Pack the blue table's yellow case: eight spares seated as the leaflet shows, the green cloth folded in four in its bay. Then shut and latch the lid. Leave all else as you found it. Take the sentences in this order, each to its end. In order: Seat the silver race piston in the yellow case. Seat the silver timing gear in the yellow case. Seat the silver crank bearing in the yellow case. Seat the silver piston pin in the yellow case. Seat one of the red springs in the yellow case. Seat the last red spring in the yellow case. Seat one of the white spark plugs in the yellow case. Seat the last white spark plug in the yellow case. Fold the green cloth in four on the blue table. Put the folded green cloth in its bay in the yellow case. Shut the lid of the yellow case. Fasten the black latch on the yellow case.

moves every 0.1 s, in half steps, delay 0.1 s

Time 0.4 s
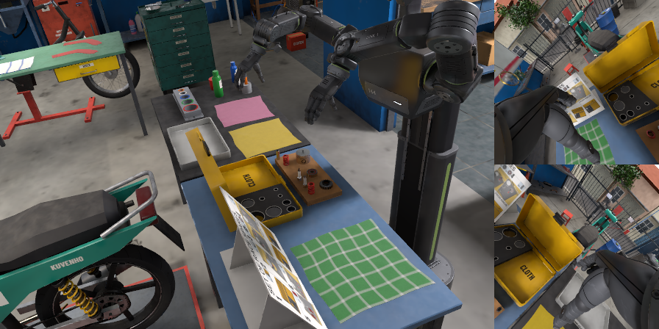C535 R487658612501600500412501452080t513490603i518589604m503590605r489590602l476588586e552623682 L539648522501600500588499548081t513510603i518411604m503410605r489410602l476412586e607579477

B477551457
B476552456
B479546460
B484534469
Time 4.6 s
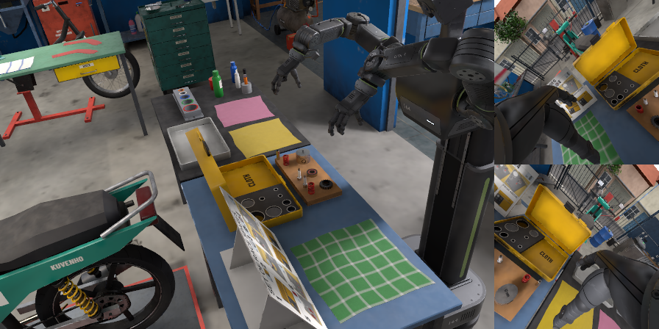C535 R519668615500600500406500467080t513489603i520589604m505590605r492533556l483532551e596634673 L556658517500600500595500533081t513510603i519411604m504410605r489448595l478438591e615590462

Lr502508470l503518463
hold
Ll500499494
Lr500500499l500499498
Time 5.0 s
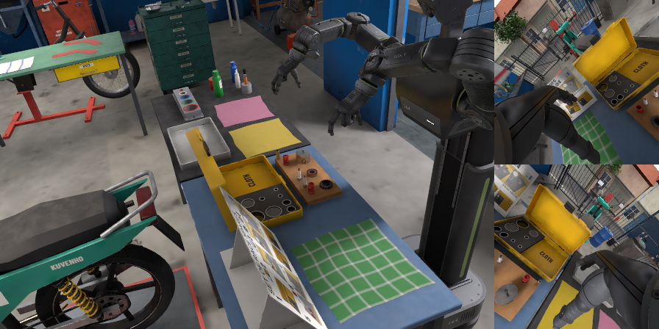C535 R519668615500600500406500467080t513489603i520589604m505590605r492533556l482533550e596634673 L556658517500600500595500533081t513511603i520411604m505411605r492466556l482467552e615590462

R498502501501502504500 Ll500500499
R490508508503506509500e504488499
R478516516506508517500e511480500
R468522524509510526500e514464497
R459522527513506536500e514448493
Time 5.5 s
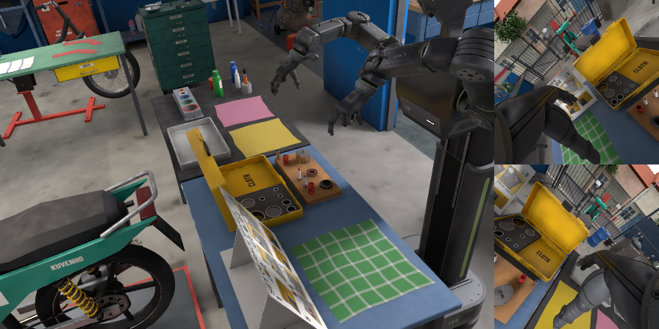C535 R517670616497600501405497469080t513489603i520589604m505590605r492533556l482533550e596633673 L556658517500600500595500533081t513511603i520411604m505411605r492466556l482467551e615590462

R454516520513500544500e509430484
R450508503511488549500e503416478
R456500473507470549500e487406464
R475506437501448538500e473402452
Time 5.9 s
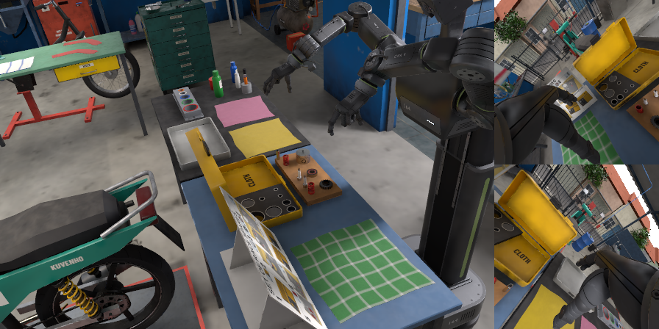C535 R509673620475597508407479471080t513489603i520589604m505590605r492533556l482533550e598623672 L556659517500600500595500533081t513511603i520411604m505411605r492466556l482467551e614590462

R507526406500428517500e458406443
R544556391501416491500e445416435
R580584395506414468500
R604600416512420451500e431446431 L502498499
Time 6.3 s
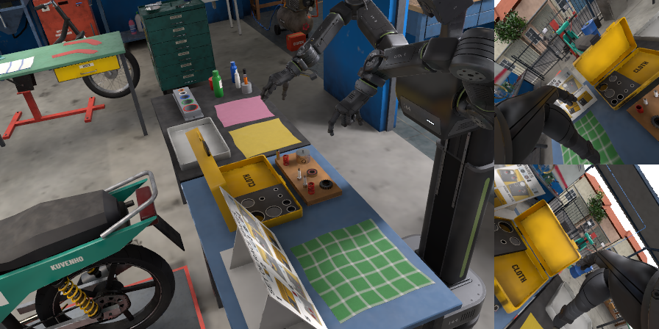C535 R506675608460592498425466443080t513489603i520589604m505590605r492533556l482533550e593608663 L556659517500600500595500533081t513511603i520411604m505411605r492466556l482467551e614590462

R613598443516432443500e432460435
R606586469521446446500e442472444
R585562487519464457500e456484458
R554536496513478472500
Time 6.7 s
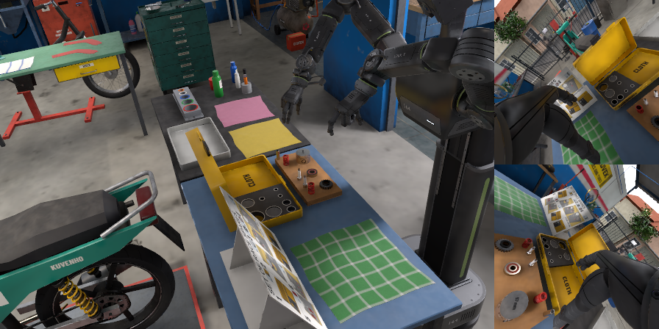C535 R525693597491600496451492413080t513489603i520589604m505590605r492533556l482533550e581600651 L556658517500600500595500533081t513511603i520411604m505411605r492466556l482467551e614590462

hold
hold
hold
hold
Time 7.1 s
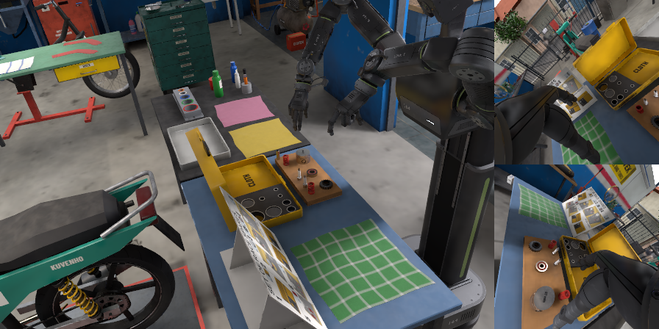C535 R530696597500600500456500410080t513489603i520589604m505590605r492533556l482533550e580599650 L556658517500600500595500533081t513511603i520411604m505411605r492466556l482467551e614589462

hold
hold
R503498497
R505496496
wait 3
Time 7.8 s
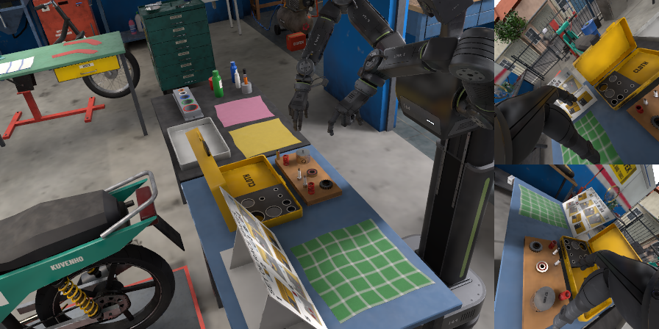C535 R530696596500600500456500410080t513489603i520589604m505590605r492533556l482533550e580599649 L556658517500600500595500533081t513511603i520411604m505411605r492466556l482467551e614590462

hold
R502512499t500505501i500492501m500495500 L499508490500506500500
R502528499 L491522482500512500500
R502554499m500495500 L481542464500522500500
R502576499t500505500m500495500 L470560451500530500500
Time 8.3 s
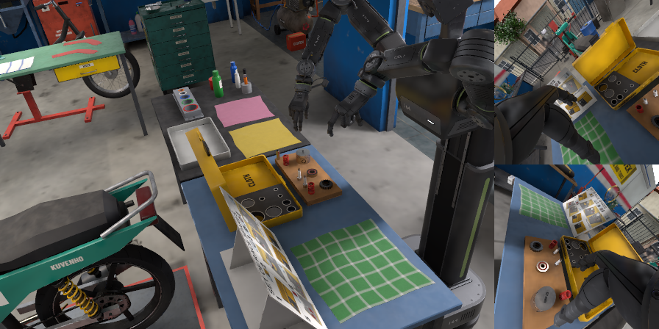C535 R530697596500600500456500410078t513493604i520583605m505586605r492533556l482533550e579600650 L555660516500600500595500530081t513511603i520411604m505411605r492466556l482467551e614591461

R502590499t500508501i500497500m500497500 L462576439501538502500
R504592499499500503500t501526501i500487501m500488500r500500498l500500499 L457586432501542502500
R504578501t500506501i500497500m500497500r500501500l500499500 L456590431501544502500e501576436
R504558501t500495499i500503500m500501500l500500501 L458590428500546500500e503578442
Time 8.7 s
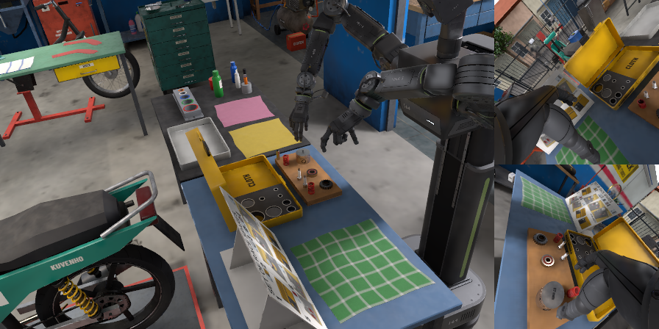C535 R530711596501600500456500410063t513503605i520577606m505580605r492533555l482533550e572610652 L549671508500600500599500512081t513511603i520411604m505411605r492466556l482467551e613600451

R504532501m500505500r500500501l500500501 L458590430500546500500e503590442
L458590428501546502500e502592446
L455592427501546502500e502600451
L455592427501546502500e499592462
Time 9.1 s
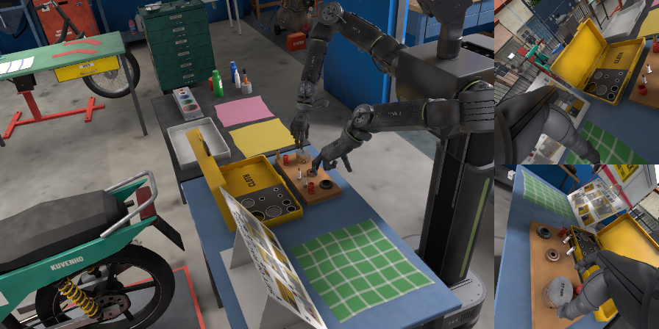C535 R531718596500600499456499410068t513499605i520580606m505581605r492534556l482533550e570617654 L542685497501600500599499486081t513511603i520411604m505411605r492466556l482467551e613614442

L456592429501546502500e496596470
L456588431501546502500e491588480
L457586432499544503500
L461578437499540503500
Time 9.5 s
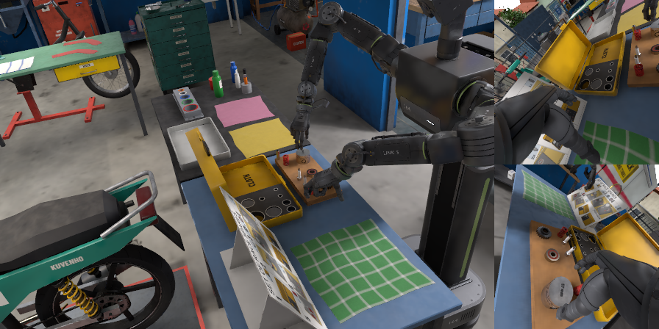C535 R531718596499600500456499410069t513498604i520580606m505581605r492534556l482533550e570617654 L534700485501600500592499461081t513511603i520411604m505411605r492466556l482467551e613629436

L469564449499532503500
L478546463501524502500
L488526479501516502500
hold
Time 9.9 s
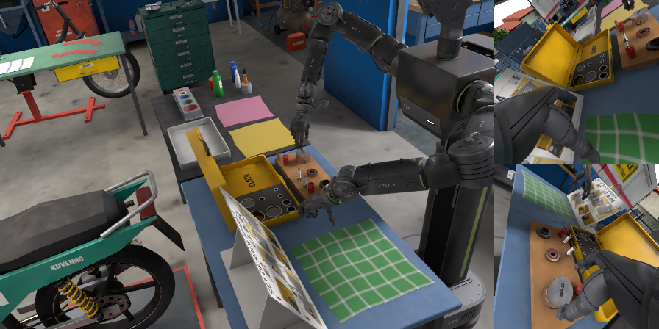C535 R530718596499600500456499410069t513498604i520580606m505581605r492534556l482533550e569617654 L528712476501600500583500444081t513511603i520411604m505411605r492466556l482467551e611641436

hold
hold
hold
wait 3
L504496501
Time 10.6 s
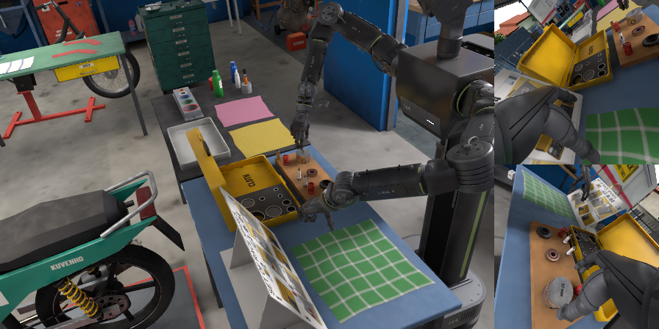C535 R531718596500600500456499410069t513498604i520580606m505581605r492534556l482533550e569617654 L527713475500600500581500441081t513511603i520411604m505411605r492466556l482467551e610643436

hold
hold
hold
R499512498
R499528496502500499500
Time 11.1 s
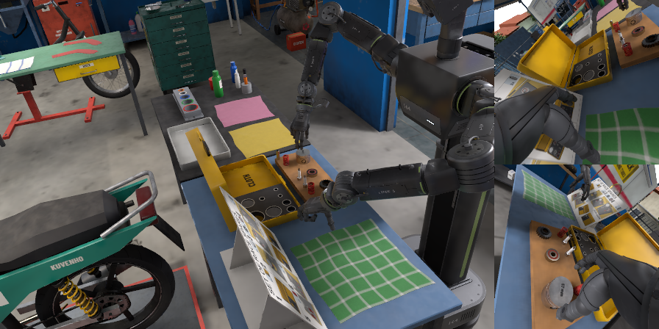C535 R531718596500600500456499410069t513498604i520580606m505581605r492534556l482533550e569617654 L528713475500600500581500441081t513511603i520411604m505411605r492466556l482467551e611643435

R498544494
R498554494
R499552496500502500500
R500546500
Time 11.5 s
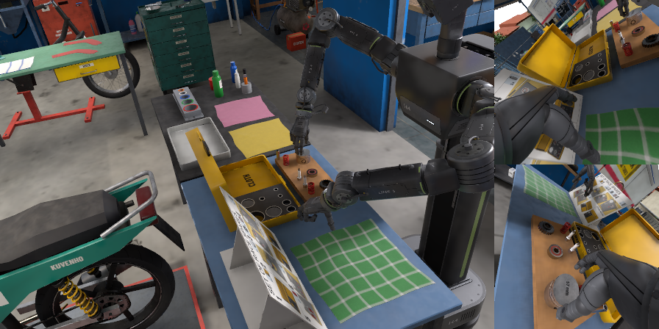C535 R530725595500600501456500410069t513498604i520580606m505581605r492534556l482533550e566622653 L528713475500600500581500441081t513511603i520411604m505411605r492466556l482467551e611643435

R502528499
hold
hold
hold
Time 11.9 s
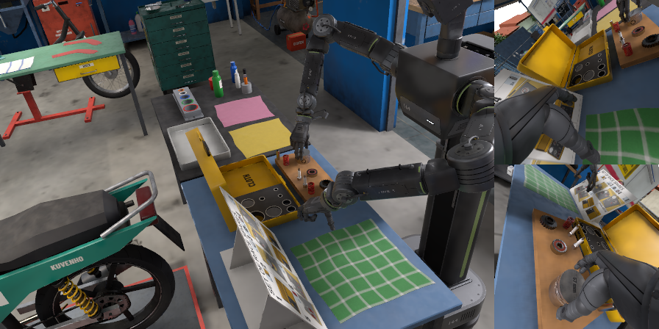C535 R530730595500600500456500410069t513498604i520580606m505581605r492534556l482533550e564627653 L528713475500600500581500441081t513511603i520411604m505411605r492466556l482467551e611643435

L502500499
Rt500506500i500496500m500495500
hold
Rt500506500m500495500
Rt500506500i500496500m500495500
Rt500506500m500495500
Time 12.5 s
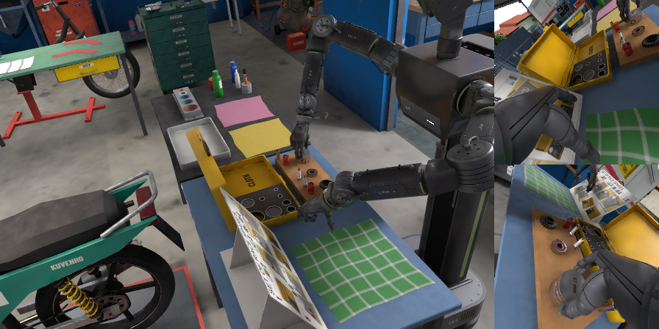C535 R530730595500600500456500410058t513505604i520576606m505575605r492534556l482533550e564627654 L528713475500600500581500441081t513511603i520411604m505411605r492466556l482467551e611643435

Ri500496500m500495500
Rt500505500i500496500m500495500
Rt499500500m500500499
Rt500501500i500501500m500499500
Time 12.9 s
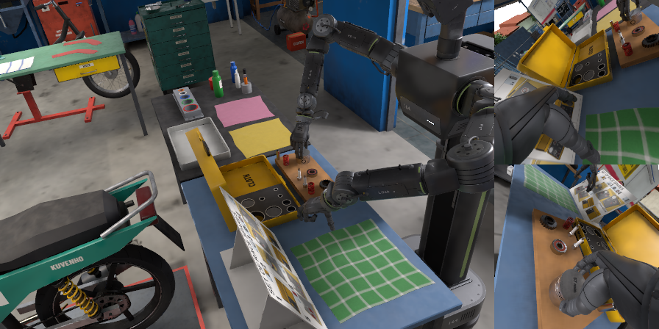C535 R530730595500600500456500410052t513507604i520572606m505572606r492534556l482533550e564627654 L528713475500600500581500441081t513511603i520411604m505411605r492466556l482467551e611643436

Rt500512499i500497500m500495499r500500499l500500499
Rt501523497i499492499m500489498r500500497l500500498
Rt502529495i499487499m500486498l501500498
Rt502527495i499487499m500486497l501500498
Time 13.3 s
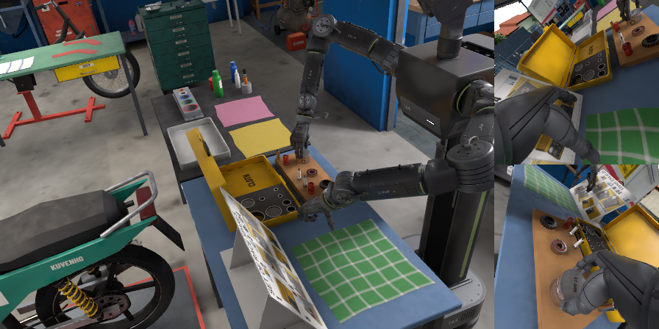C535 R530730595500600500456500410049t513510604i520572605m505572605r492534554l482533549e564627654 L528713475500600500581500441081t513511603i520411604m505411605r492466556l482467551e611643436

Rt502528494i499485499m500484497r500500498l501501498
Rr500500498
Rr500500498l500500498
hold
R503500501r500500498l500500498
R503496501
R503484501
R501464497r500501498l500501498
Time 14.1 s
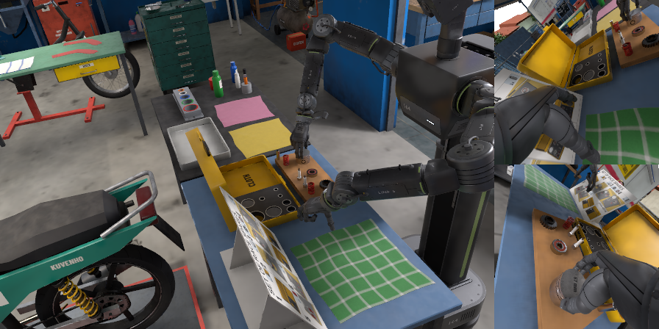C535 R530730595500600500456500410048t513510605i520571606m505572605r492534550l482534545e564627654 L528713475500600500581500441081t513511603i520411604m505411605r492466556l482467551e611643435

R496436489
R486414473
R468418446
R450438420r499501499
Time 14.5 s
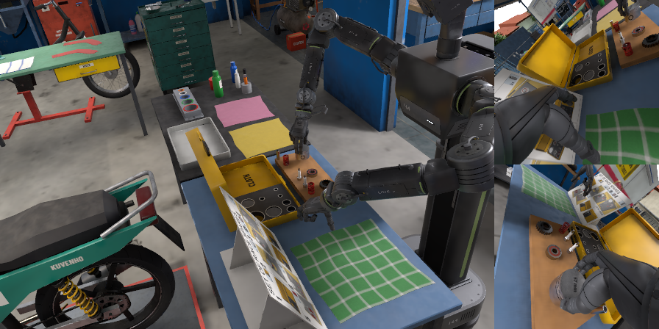C535 R529722594500600500456500410049t513510605i520571606m505571605r492534548l482535543e565620652 L528713475500600500581500441081t513511603i520411604m505411605r492466556l482467551e611643435

R436468397
R428488387
R428500381
R431504382
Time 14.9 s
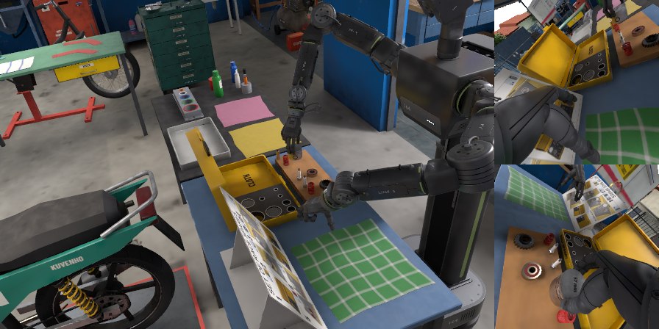C535 R519715580500600501455501410048t513510605i520571606m505571605r491535547l482535543e558614638 L528713475500600500581500441081t513511603i520411604m505411605r492466556l482467551e610643436

R439504394
R448504408e461526419
R455502421498500501500e470534445
R465502442e477540470
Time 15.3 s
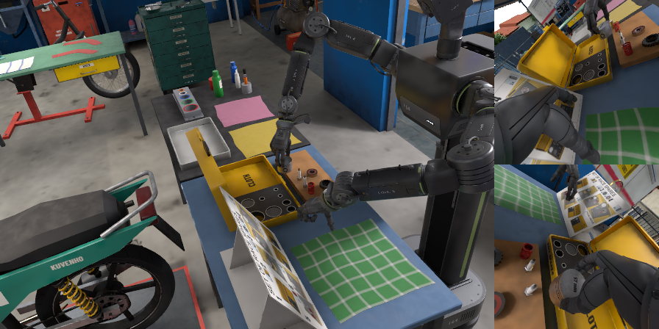C535 R509716562501600501456501410048t513510605i520571606m505571605r491535547l482535543e549616621 L528713475500600500581500441081t513511603i520411604m505411605r492466556l482467551e611643435

R478500468
hold
hold
hold
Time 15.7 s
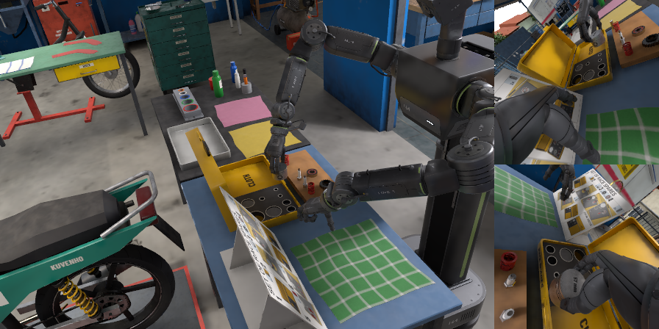C535 R504716555501600500456501410048t513510605i520571606m505571605r491535547l482535543e546620618 L528713475500600500581500441081t513511603i520411604m505411605r492466556l482467551e611643435

hold
hold
L503502501
Re502504499 L503506501e497506503
R503496501 L503512501e495510504
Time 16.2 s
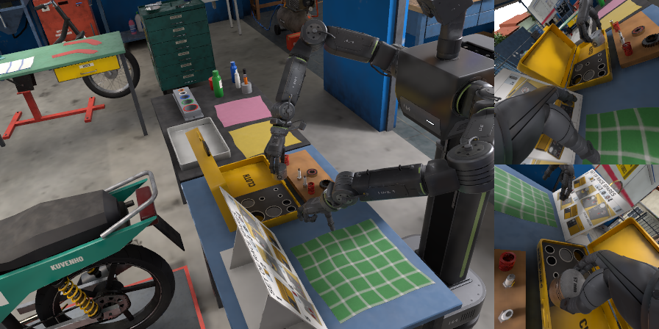C535 R504716555501600500456500410048t513510605i520571606m505571605r491535547l482535543e546620618 L528713475500600500581500441081t513511603i520411604m505411605r492466556l482467551e611643435

L503518501e495518504
L503526501e498532501
Re507512502 L503532501e498538501
Re510514503 L503538501e498542501
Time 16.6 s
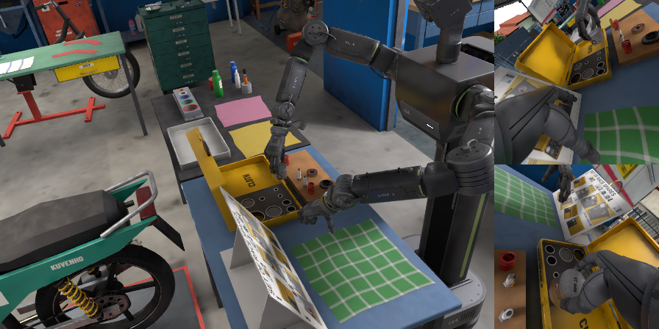C535 R504716555501600500456500410048t513510605i520571606m505571605r491535547l482535543e547621618 L528716475500600500581500441081t513511603i520411604m505411605r492466556l482467551e610645436

Re512520504 L503544501e496546501
Re515520505 L503546501e498550501
Re515522505 L503550501e498554501
Re517524505 L503554501e498556501
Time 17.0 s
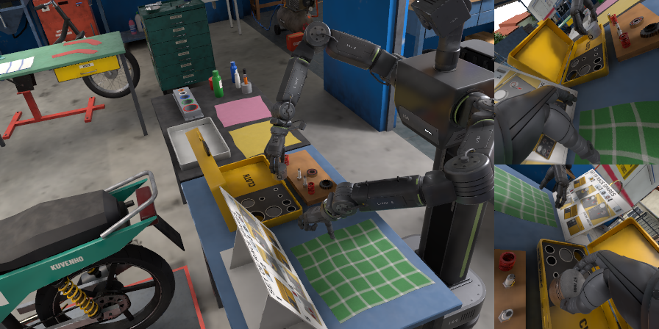C535 R504716555500600500456500410048t513510605i520571606m505571605r491535547l482535543e549623619 L528723475500600500581500441081t513511603i520411604m505411605r492466556l482467551e610652436

Re518526504 L502556499e496560501
Re519528506 L502556499e498560501
Re519528506 L502556499e498562501
Re517530507 L503556501e498560501
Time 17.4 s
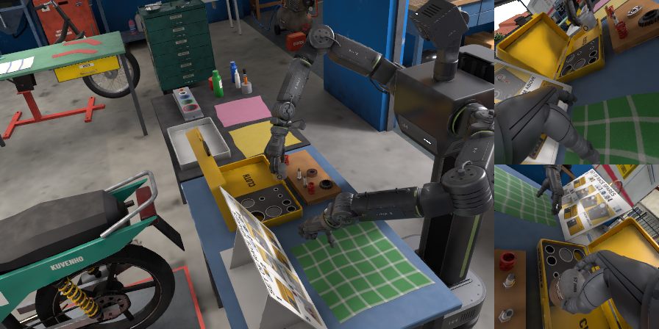C535 R504716555500600500456500410048t513510605i520571606m505571605r491535547l482535543e552627620 L528732475500600500581500441081t513511603i520411604m505411605r492466556l482467551e610661436

Re517530505 L503556501e496558501
Re517530505 L503554501e496556501
Re517532505 L503550501e498554501
Re517534505 L503546501e498554501
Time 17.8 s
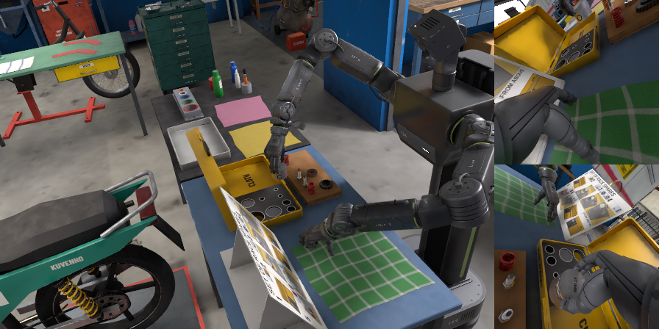C535 R504716555500600500456500410048t513510605i520571606m505571605r491535547l482535543e556631621 L528742475500600500581500441081t513511603i520411604m505411605r492466556l482467551e610670436

Re516532503 L503544501e498550501
R500502500e513530502 L504552499e495548504
Re511524502 L504560499499500496500e495544504
L505566496t502495502e496544501
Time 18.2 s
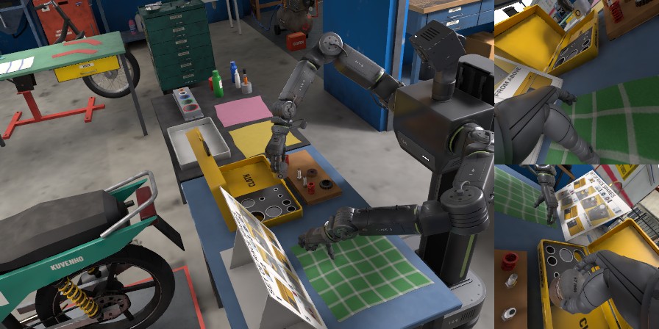C535 R505716555500600500456500410049t513510605i520571606m505571605r491535547l482535543e558636622 L527744476498600501581502441081t511514602i519411604m505409603r492466556l482467551e611677435

Re507514502 L506568494t502493503m500502503e494540502
Re500498500 L496506495502500499500t503488504i501502501m500504504e500498500
Lt504486505m500505505e500494500
L494506496t505485505i501503501
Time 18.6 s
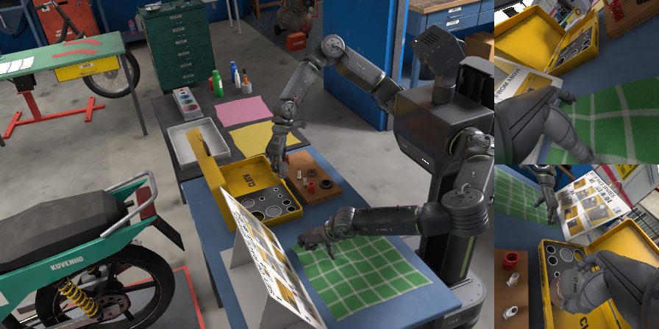C535 R505716556500600500456500410049t513510605i520571606m505571605r491535547l482535543e559638622 L527744476497600500581503442081t510517601i519410604m505408603r492466556l482467551e611679435

Lt503487504m499506503
Lt502487504m498506502
Lt501488503i500499500m498506501
hold
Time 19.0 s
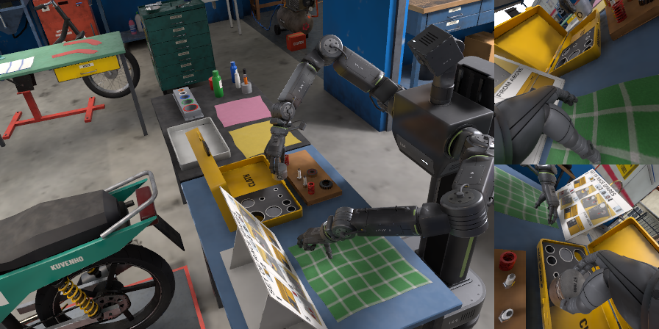C535 R504716555500600500456500410049t513510605i520571606m505571605r491535547l482535543e559637622 L526743475497600501581503441081t513510604i520413605m506410607r492466556l482467551e611677435

Lm499506500
Lm499506500
R500494500 L504508499
R500482500e497486499 L502496499t501493502m500504500e496490501
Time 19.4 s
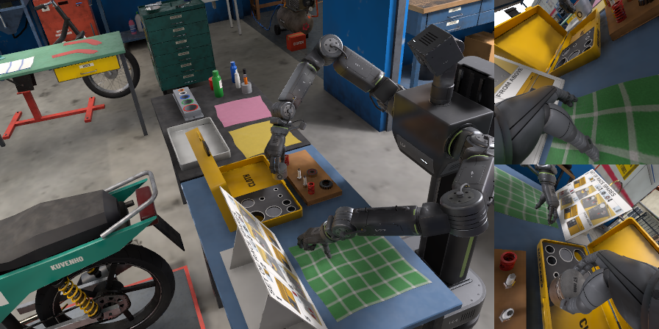C535 R504716555500600500456500410049t513510605i520571606m505571605r491535547l482535543e559637622 L526743475497600501581503441081t513507604i520412605m505413606r492466556l482467551e611677435

R500466500e497468499 L502478499e496474501
R502448499e497452499 L502456499500500500500m500501500e498456501
R504434501e502442499 L504436501t499502499m501497499e500444500
R504432501e499442498 L505432502t499507498m501496499e500444500
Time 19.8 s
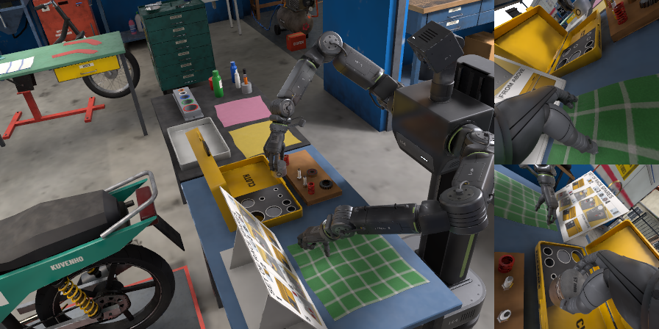C535 R504712555501600500456500410049t513510605i520571606m505571605r491535547l482535543e559633622 L526741475498600501581502441074t514501606i520412605m505417606r492466556l482467551e611673435

R504436501e499444498 L503434501t499508498m501496499e498444501
R503442501e497446497 L503442501t499506499e498446501
R500442500e497446497 L500442500e496446501
R501442502e497446497 L503442501e498446501
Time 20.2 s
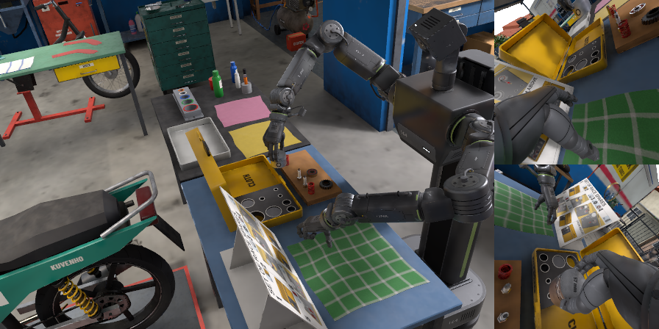C535 R504701555500600500456500410049t513510605i520571606m505571605r491535547l482535543e560623622 L526730475497600501581502441081t513508604i520412605m505413605r492466556l482467551e611664435

R503442501e497448497 L503442501e496446501
R503446501e495450498 L503448501e496450501
R503448501e495450498 L503450501e496448501
R502454499e492452496 L503456501e494452502
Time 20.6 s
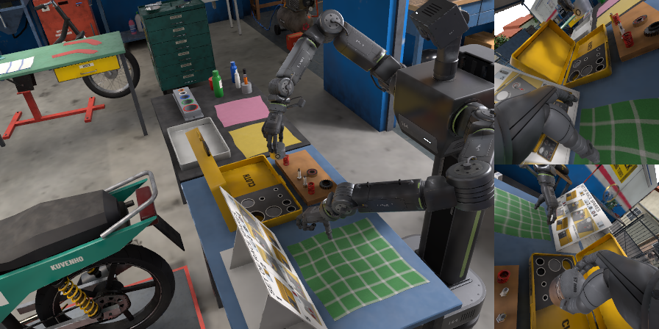C535 R504692555500600500456500410049t513510605i520571606m505571605r491535547l482535543e560614622 L526721475497600501581502441081t513509604i520412605m506412605r492466556l482467551e612655435

R503466501e492464496 L503466501e494462502
hold
hold
hold
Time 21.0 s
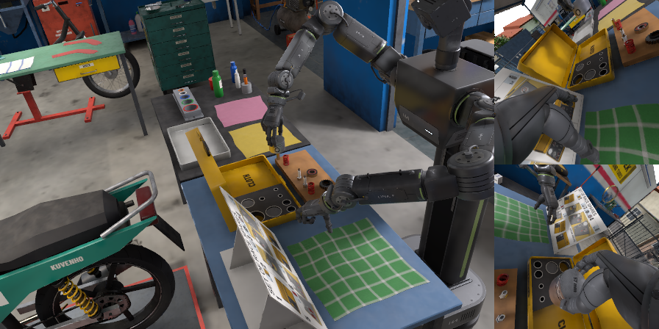C535 R504687555500600500456500410049t513510605i520571606m505571605r491535547l482535543e559607622 L526715475497600501581502441081t513509604i520412605m506412605r492466556l482467551e611648435

R502498499
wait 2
R507498514
R511500530
R521504558
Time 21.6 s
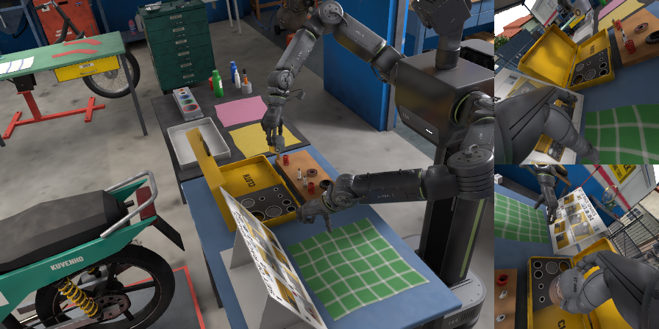C535 R504687555501600500456500410049t513510605i520571606m505571605r491535547l482535543e559607622 L526715475497600501581502441081t513509604i520412605m506412605r492466556l482467551e611648435

R527506582 L503498501
R533508599
R536508608
R538510612
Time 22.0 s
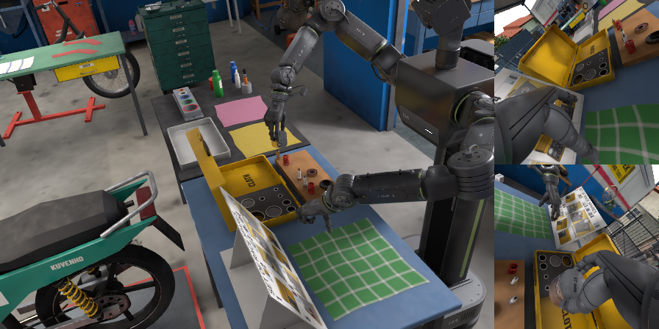C535 R507688566500600500456500410049t513510605i520571606m505571605r491535547l482535543e564607632 L526715475497600501581502441081t513509604i520412605m506412605r492466556l482467551e611648435

R538510612
R535510611e557532588
R534508602
R528506584
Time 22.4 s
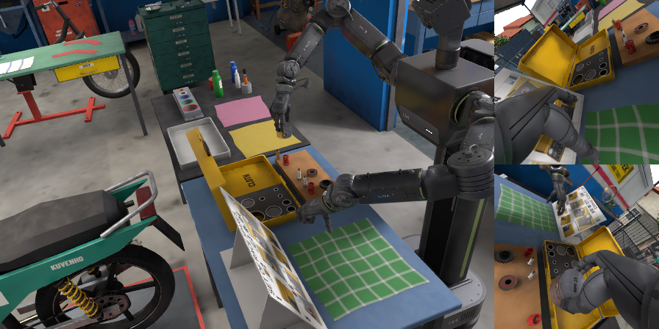C535 R513689584500600500456500410048t513510605i520571606m505571605r491535547l482535543e573610647 L526715475497600501581502441081t513509604i520412605m506412605r492466556l482467551e611648435

R521504560
R515502535
hold
hold
